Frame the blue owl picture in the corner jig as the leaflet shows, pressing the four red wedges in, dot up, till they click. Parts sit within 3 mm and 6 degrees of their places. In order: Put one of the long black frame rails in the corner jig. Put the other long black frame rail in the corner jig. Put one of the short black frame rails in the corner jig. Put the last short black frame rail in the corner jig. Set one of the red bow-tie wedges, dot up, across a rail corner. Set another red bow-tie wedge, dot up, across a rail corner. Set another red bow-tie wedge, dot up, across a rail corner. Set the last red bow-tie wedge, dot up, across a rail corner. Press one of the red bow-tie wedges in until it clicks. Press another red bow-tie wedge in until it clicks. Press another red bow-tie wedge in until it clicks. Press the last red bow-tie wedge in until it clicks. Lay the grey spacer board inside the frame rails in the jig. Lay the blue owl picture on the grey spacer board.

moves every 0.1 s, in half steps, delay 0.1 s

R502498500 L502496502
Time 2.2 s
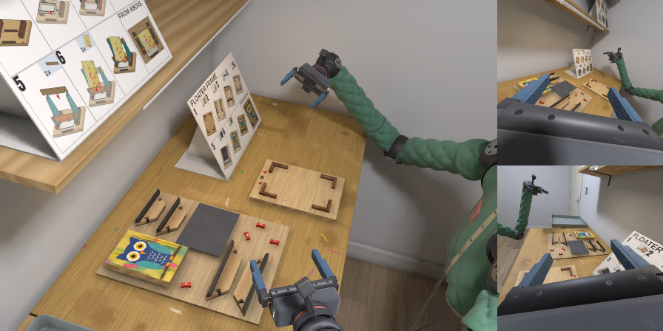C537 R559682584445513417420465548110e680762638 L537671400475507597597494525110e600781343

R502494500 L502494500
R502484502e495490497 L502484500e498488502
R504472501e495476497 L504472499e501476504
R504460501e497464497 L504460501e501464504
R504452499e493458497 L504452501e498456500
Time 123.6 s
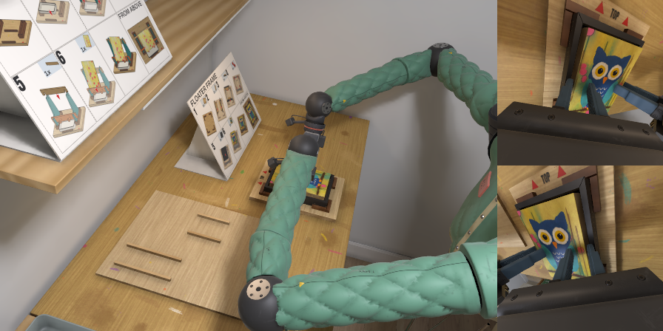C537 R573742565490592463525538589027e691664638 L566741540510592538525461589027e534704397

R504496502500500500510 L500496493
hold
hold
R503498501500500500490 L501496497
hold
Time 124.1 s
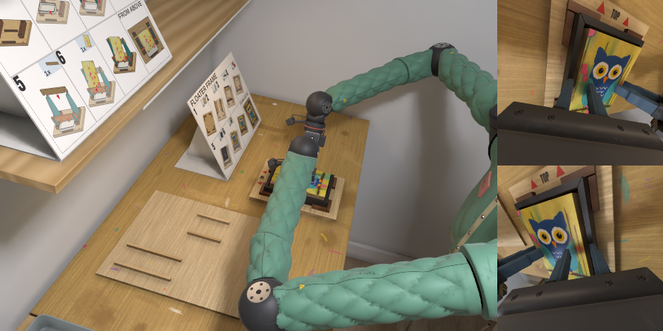C537 R574741565490592463525539589036e691664638 L566741540510592538525460588026e534704396

hold
R501496497
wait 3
L501498497
R501496495 L501496495
R500496493 L500496493
hold
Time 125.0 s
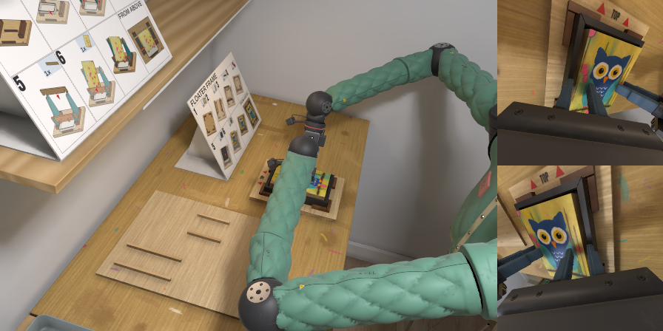C537 R574741565490592463525539589026e692664638 L566741539511592538525460588026e534704395

hold
hold
R501482506e493494500 L500478493
R502466512e501484502 L498458485500500500507
R504448519e508482502 L495436471
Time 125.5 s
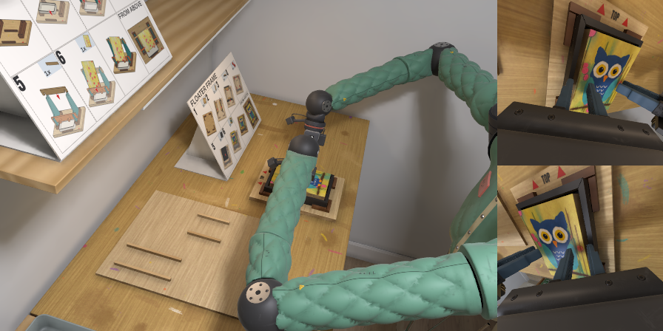C537 R573739566490592463525539589026e691664638 L566738538511592538525460588026e534704395

R506438522500500500540 L496428456500500500540
R496428530500500500540 L499424438500500500540e484462456
R487426537500500500540 L504434422500500500540e489466440
R478428542500500500540 L504440415500500500536e492470433
R474436540500500500540 L505448421
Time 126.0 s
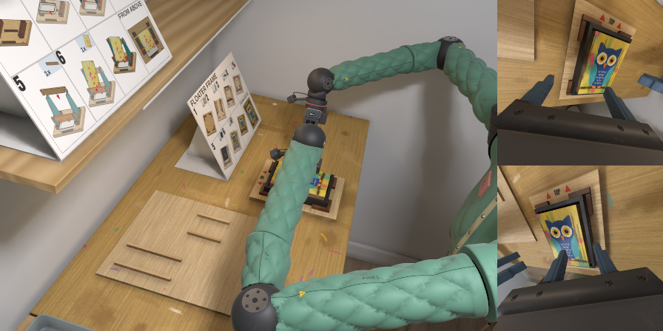C537 R572723575489592463525539589060e696658638 L565721523510592539524460588104e530694384

R478450531500500500540 L505458437
R487464521500500500522 L503470457
R494482510 L503484477
R499492503
L502498496
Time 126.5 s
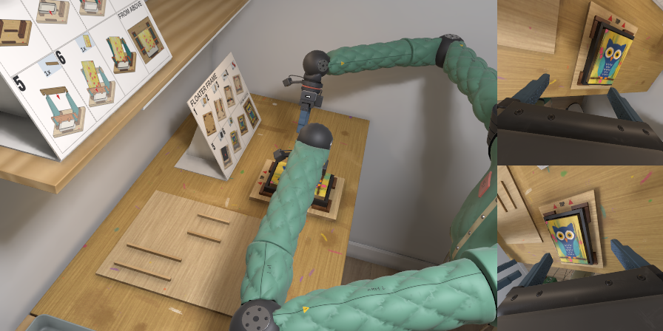C537 R568714581489592462525539588110e695656639 L566713512510592538524460588110e530690372

hold
hold
hold
hold
hold
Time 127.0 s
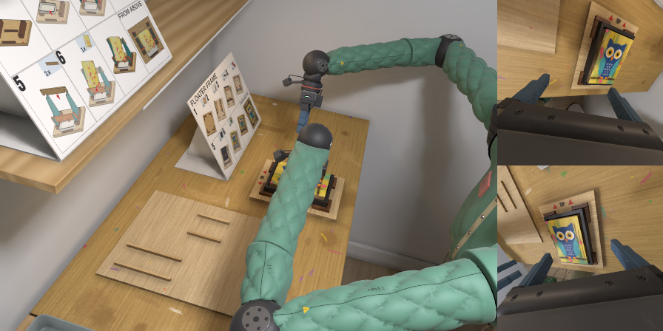C537 R568714581489592462525539589110e695656639 L566714511510592538524460589110e530690371

hold
hold
hold
hold
hold
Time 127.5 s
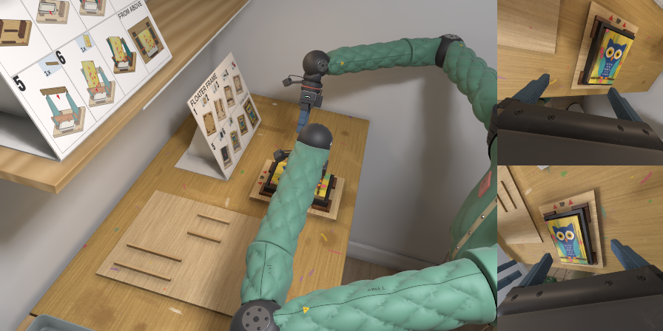C537 R568714581489592462525539588110e695656639 L566714512510592538524460589110e530690371

done
